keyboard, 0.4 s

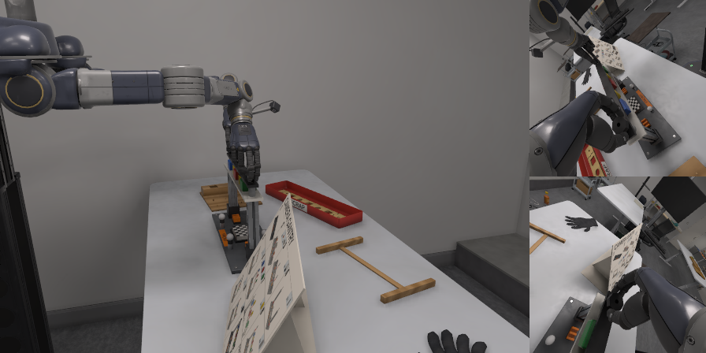R -42 317 1078, 0 100 -1, 18 -1 -98, 27, tips 15 25 125, 24 67 126, 7 68 126, -10 43 56, -22 42 51. L -126 316 1419, 1 100 0, -17 0 98, 28, tips 15 -25 124, 24 -68 125, 6 -68 125, -10 -43 56, -22 -42 51. Base. Camera 1340, -1 29 96, 100 2 0

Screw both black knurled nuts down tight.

R> d1 e5 x15 L> e5 x14 thumb 0 5 2 index 0 -2 0 middle 1 -2 1
